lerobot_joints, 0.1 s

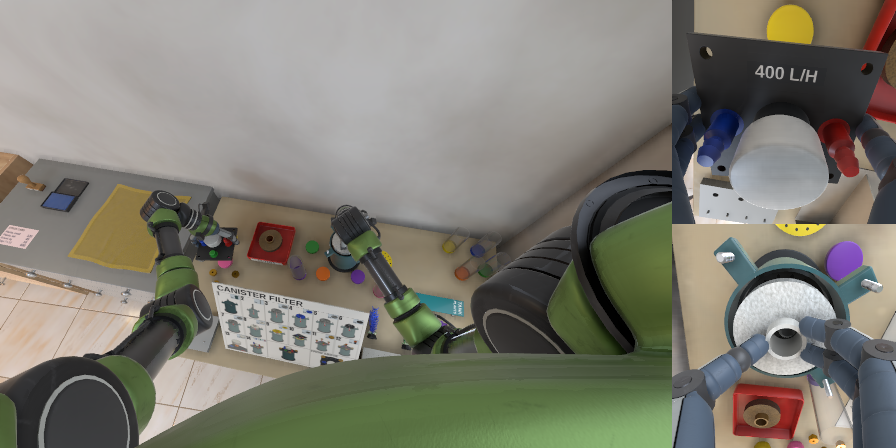R joints -18 -11 110 -19 -65 -149, 444 -137 159, -1 0 -100, -98 17 1, 23, tips 0 -20 144, 12 20 146, -12 19 146. L joints 15 23 61 35 -104 62, 563 286 111, 0 0 -100, -26 -97 0, 113, tips 0 64 146, 12 -66 147, -12 -66 147. Torso joints 759. Base. Head -14 63. Camera 96 -15 984, 44 -11 -89, -25 -97 0
{"right_j1.pos": -17.9, "right_j2.pos": -11.0, "right_j3.pos": 110.4, "right_j4.pos": -19.0, "right_j5.pos": -64.7, "right_j6.pos": -149.4, "right_grip.pos": 18, "right_thumb_x.pos": 0.0, "right_thumb_y.pos": -20.4, "right_thumb_z.pos": 144.4, "right_index_x.pos": 11.5, "right_index_y.pos": 19.8, "right_index_z.pos": 146.3, "right_middle_x.pos": -11.5, "right_middle_y.pos": 19.3, "right_middle_z.pos": 146.4, "left_j1.pos": 14.8, "left_j2.pos": 22.6, "left_j3.pos": 61.4, "left_j4.pos": 34.8, "left_j5.pos": -103.7, "left_j6.pos": 62.5, "left_grip.pos": 90, "left_thumb_x.pos": 0.0, "left_thumb_y.pos": 63.9, "left_thumb_z.pos": 145.9, "left_index_x.pos": 11.5, "left_index_y.pos": -66.3, "left_index_z.pos": 146.9, "left_middle_x.pos": -11.5, "left_middle_y.pos": -66.3, "left_middle_z.pos": 146.6, "t1.pos": 758.5, "forward.pos": 0.0, "left.pos": 0.0, "turn_left.pos": 0.0, "pan.pos": -14.4, "tilt.pos": 62.9}

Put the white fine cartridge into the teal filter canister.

{"right_j1.pos": -17.8, "right_j2.pos": -11.0, "right_j3.pos": 109.9, "right_j4.pos": -19.1, "right_j5.pos": -64.1, "right_j6.pos": -149.2, "right_grip.pos": 6, "right_thumb_x.pos": 0.0, "right_thumb_y.pos": -11.8, "right_thumb_z.pos": 141.7, "right_index_x.pos": 11.5, "right_index_y.pos": 12.8, "right_index_z.pos": 144.3, "right_middle_x.pos": -11.5, "right_middle_y.pos": 11.3, "right_middle_z.pos": 143.7, "left_j1.pos": 14.8, "left_j2.pos": 22.6, "left_j3.pos": 61.7, "left_j4.pos": 34.8, "left_j5.pos": -103.9, "left_j6.pos": 62.7, "left_grip.pos": 78, "left_thumb_x.pos": 0.0, "left_thumb_y.pos": 18.1, "left_thumb_z.pos": 144.9, "left_index_x.pos": 11.5, "left_index_y.pos": -31.1, "left_index_z.pos": 149.0, "left_middle_x.pos": -11.5, "left_middle_y.pos": -31.1, "left_middle_z.pos": 148.7, "t1.pos": 758.7, "forward.pos": 0.0, "left.pos": -0.1, "turn_left.pos": 0.0, "pan.pos": -14.3, "tilt.pos": 62.9}
